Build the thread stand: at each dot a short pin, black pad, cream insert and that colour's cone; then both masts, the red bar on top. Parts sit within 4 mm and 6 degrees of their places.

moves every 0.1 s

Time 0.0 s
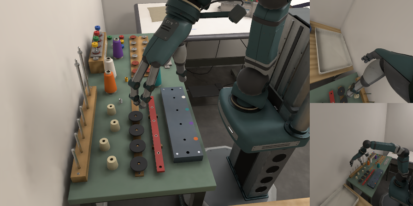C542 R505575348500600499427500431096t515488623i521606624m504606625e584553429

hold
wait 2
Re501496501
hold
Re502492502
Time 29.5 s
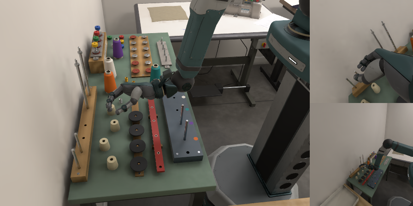C542 R468625385444521420418500558020t515529624i521564625m504565625e550534419

R458529488
R462533489
R467531489500500500500
R472523489
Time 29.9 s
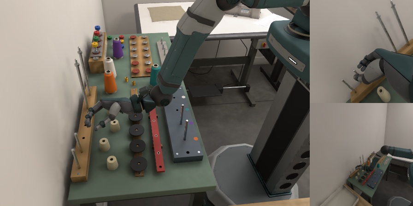C542 R452637379444521420418500557020t515529624i521564625m504565625e546552418

R477514490
R480508491501500500500
R484504492501500500500
R488501494500500500500
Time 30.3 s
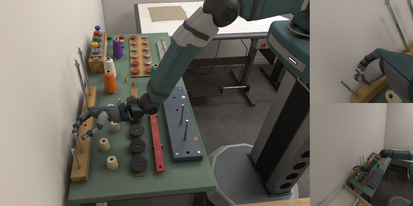C542 R443641374445521419417500556020t515529624i521564625m504565625e545561417

R494500498500500500500
R498500500
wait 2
Rt499502500i501498500m500498500
Rt500505500i501495499m500495498
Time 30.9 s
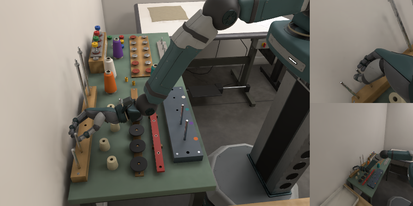C542 R442641374445521419417500556020t515529624i521564625m504564625e545563417

hold
Rt501506499i500495498m500495498
Rt501507499i499495499m500496498
Rt501506499i499495499m500496498
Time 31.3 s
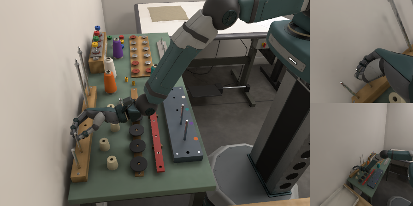C542 R442641374445521419417500556007t516536624i522558624m504558623e545563417

Rt501506499i499495498m500496498
Rt500508498m500496498
Rm501496498
Rm501496498
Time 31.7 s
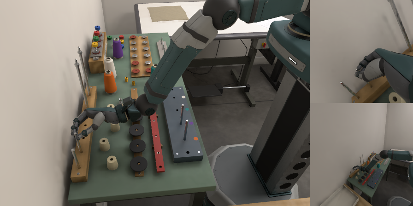C542 R442641374445521419417500556003t516538624i521556623m504555621e545563417

Ri500496499
hold
R500499500
R500492500
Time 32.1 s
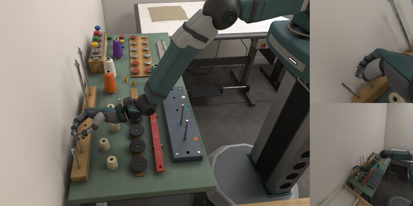C542 R442641374445521419417500556003t516538624i521556623m505555621e545562417

R500484500
R501477501
R504475502
R513476508
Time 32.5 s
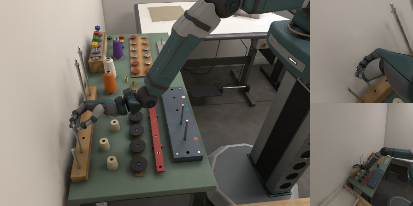C542 R443631374445521419418500557003t516538624i521556623m505554621e546554417

R524480514500501500500
R536487522500501500500
R544493526500502500500
R549497528500502500500
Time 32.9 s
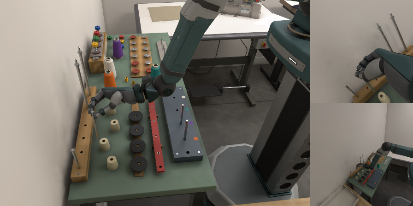C542 R458627384443521421419500559003t516538624i521556623m505554621e548540420

R550498528500502500500
R550498529500502500500
R550498528500503500500
R550498529500503500500
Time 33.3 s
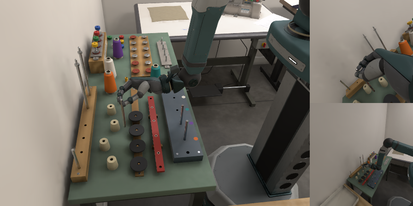C542 R478626397440522423421500562003t516538624i521556623m505554621e550531423

R550499529500503500500
R550499528500503500500
R550499528500504500500
R550498529500504501500
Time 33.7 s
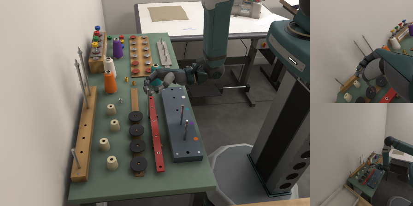C542 R499625409436522427425500566003t516538624i521556623m505554621e550528428

R549498529500505501500
R549499529499505500500
R547502527499505500500
R539509522500504500500
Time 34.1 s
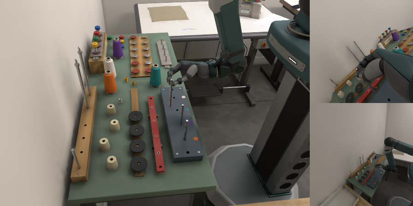C542 R518625421431522431430500571003t516538624i521556623m505554621e548531433

R528516516500503500500
R515519509500502500500
R505518503
R501511501
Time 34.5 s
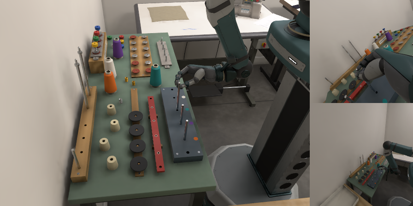C542 R523632424429522433431499573003t516538624i521556623m505554621e544542435

R500505500
hold
R500500500
hold
R500502502
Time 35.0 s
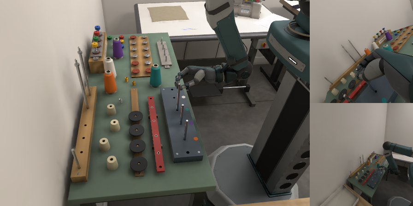C542 R523632424429522433431499573003t516538624i521556623m505554621e544543435

R500504503500501500500
R500505503
R500504501
R500503500
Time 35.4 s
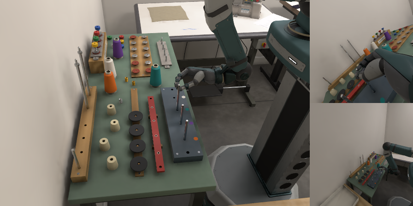C542 R523634425429522434432499573003t516538624i521556623m505554621e543545436

R500502500
hold
hold
hold
R501503499
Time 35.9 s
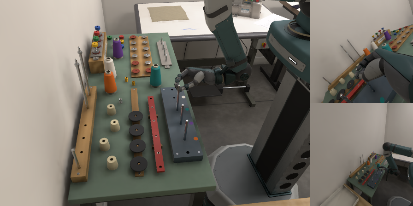C542 R523635425428522434432499573003t516538624i521556623m505554621e543546436

R501507499
R501510498
R500510498500499500500
R500510498
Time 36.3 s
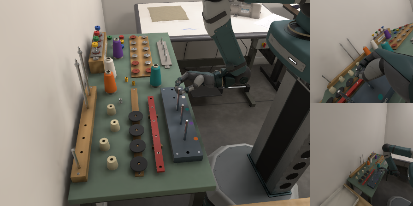C542 R523639424429522433431499573003t516537624i521556623m505554621e542550435

R500510500
R500506500
hold
R501500500500500500500
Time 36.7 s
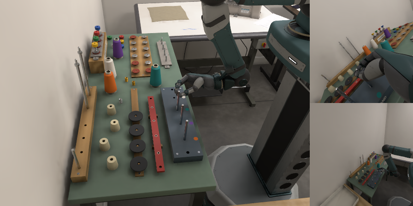C542 R524641424429522433431499573003t516537624i521556623m505555621e542553435

hold
Rt500506498i500497499m500498499
Rt500502500i500499500m500499500
Rt500499500i500501500m500501500
Rt500497500i500503500m500503500
Rt500496500i500505500m500505500
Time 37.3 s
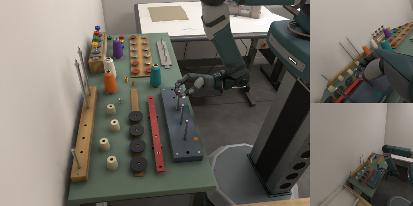C542 R524641424429522433431499573007t516535624i522559624m505556621e542553435

Rt500496500
Rt500494500i500502501m500503502
R500499500i500502501m500503503
R500492500i500502501m499504503
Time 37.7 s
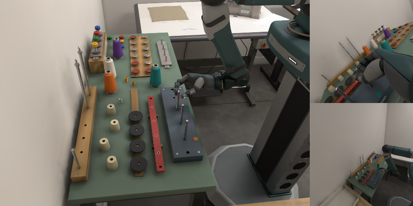C542 R524640424429522433431499573017t515529624i522562625m505561624e542553435

R499483500
R496474497i500502501m500502501
R491471493500498500500
R479475484500496500500m500501501
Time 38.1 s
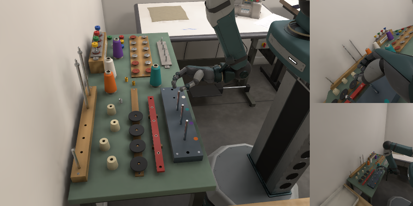C542 R521630422430523432430499572020t515529624i522565626m504564625e544542434

R468482475500495501500
R461488469499494501500
R458492466499494500500
R457494466500494500500
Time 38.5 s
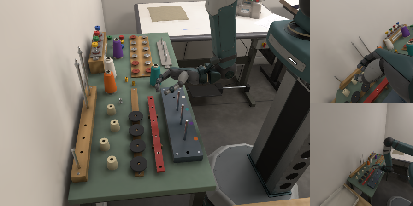C542 R505626409436521426424500565021t515529624i522565626m504565626e549531428

R457494466500494500500
R457495466500495499500
R457496466500495499500
R457497466501496500500
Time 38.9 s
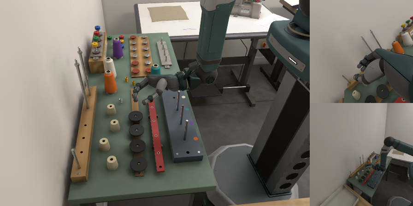C542 R487624395442521421420500560021t515529624i522565626m504565626e551528423

R457499466500496500500
R457502466500496500500
R457506467500497500500
R458512468500497500500
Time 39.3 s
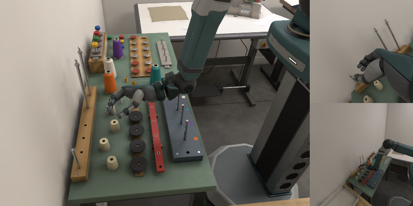C542 R470625380446521418417500555021t515529624i522565626m504565626e551533418

R460519470500497499500
R463527472
R467532475501498500500
R470530478500498500500
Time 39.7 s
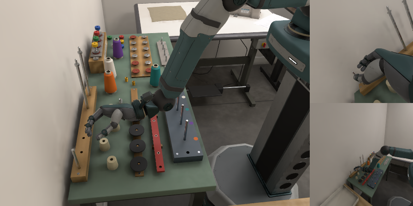C542 R455635368449521416415500552021t515529624i522565626m504565626e548548413

R473525481
R477516484500499500500
R480509487
R483504490
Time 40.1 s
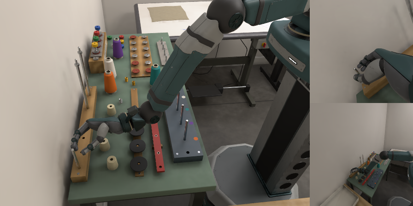C542 R446641360451520415414500550021t515529624i522565626m504565626e547562411

R487502493500500500500
R492501496
hold
hold
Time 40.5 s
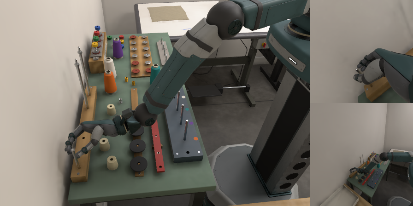C542 R443641359451520415414500550021t515529624i522565626m504565626e548566411

hold
Rt499503500i500498500m500498500
Rt500505500i500495499m500495498
Rt500505499
Rt501506499i500495499m500495498
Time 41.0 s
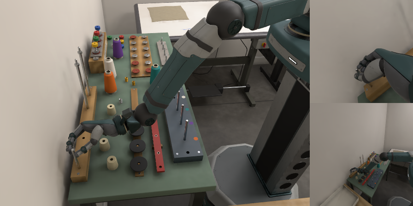C542 R443641359451520415414500550012t515533624i522560625m504560624e547566411

Rt501506499i500495499m500496498
Ri500495499m500496498
Rt500505499i500495498m500496498
Rt500505499m500496498
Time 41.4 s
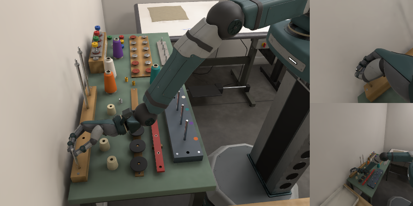C542 R443641359451520415414500550004t516537624i522556624m504556622e547566411

Rt499506499m500496498
Rt499507498m501496498
hold
Ri499496499
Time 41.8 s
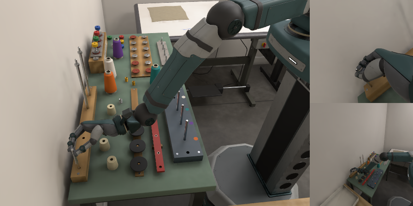C542 R443641359451521415414500550003t516537624i522556624m505554621e547566411

R500498500
R500492500
R500484500
R501478500
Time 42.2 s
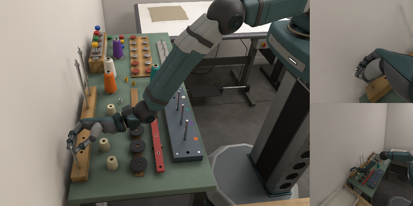C542 R443637359451520415414500550003t515537624i521556624m505554621e547563411

R502475502
R509477509
R518480519501501500500
R528486529500502500500
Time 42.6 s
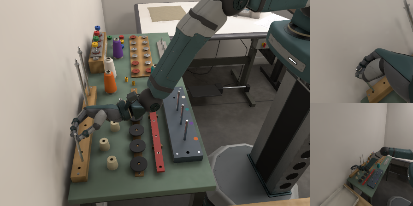C542 R448628364449521416414500552003t515537624i521556624m505554621e548551412

R534492535500503500500
R538497538500504500500
R538499539500504500500
R539499539500504500500
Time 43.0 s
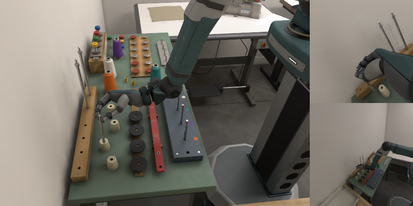C542 R463627381445521419417500556003t515537624i521556624m505554621e549538417

R539499539500504500500
R539499540500505500500
R539499540500505500500
R539499540500506500500
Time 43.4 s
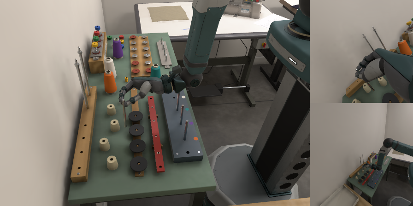C542 R479626397439522423421499562003t515537624i521556624m505554621e550531423

R539499540499506500500
R539499540499506500500
R539499540500507500500
R539499540500507500500
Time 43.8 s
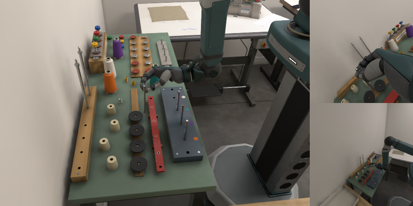C542 R495625414433522429428500569003t515537624i521556624m505554621e549528430

R539499540500508500500
R539499540500508501500
R539499540500509501500
R538500539500509500500
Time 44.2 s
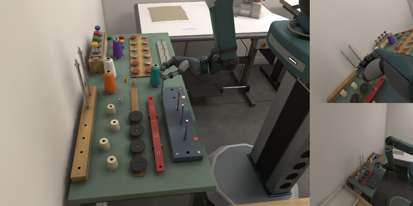C542 R511624431425522438436499577003t515537624i521556624m505554621e548530439

R536503537499510500500
R529510530499508500500
R521517522500506500500
R511519512
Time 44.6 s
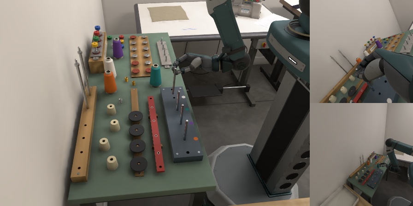C542 R521629442419522446445500583003t515537624i521556624m505554621e545538448

R504517505500502500500
R500511501
hold
R500500500500500500500
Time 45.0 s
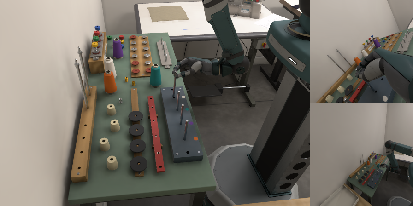C542 R522633443418522447445500584003t515537624i521556624m505554621e543544450

hold
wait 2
R502503501
R503505502500501500500
R502505502
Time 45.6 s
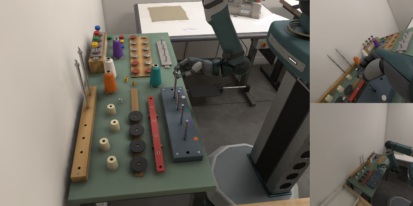C542 R522634443418522447446500584003t515537624i521556624m505554621e543545450

R501503501
R500502500
R500502500
R500502500
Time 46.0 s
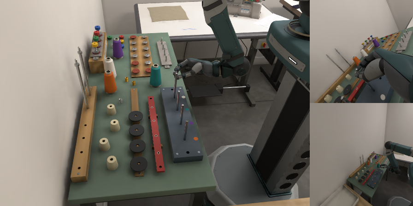C542 R522635443418522447446500584003t515537624i521556624m505554621e543546450

hold
hold
hold
R500503500
R499506499
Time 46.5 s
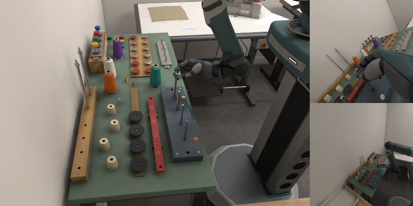C542 R522635443418522447446500584003t515537624i521556624m505554621e543547450

R498509498500499500500
R498509498
R499510499
R500510500
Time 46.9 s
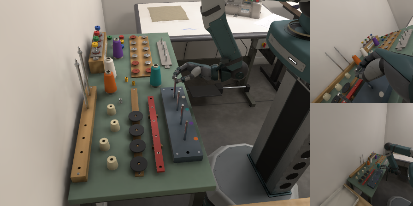C542 R522639442418522447445500584003t515537624i521556624m505554621e542551450

hold
R500502500
hold
hold
Rt500503499i500498499m500498499
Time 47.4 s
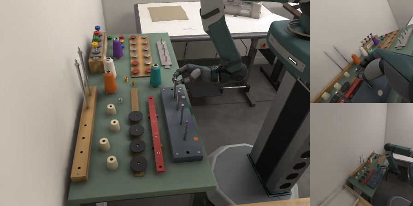C542 R522641442418522447445500584003t515537624i521556624m505554621e542553450

Rt499500500i500499500m500499500
Rt500498500i500502500m500502500
Rt500496500i500505500m500505500
Rt500496500
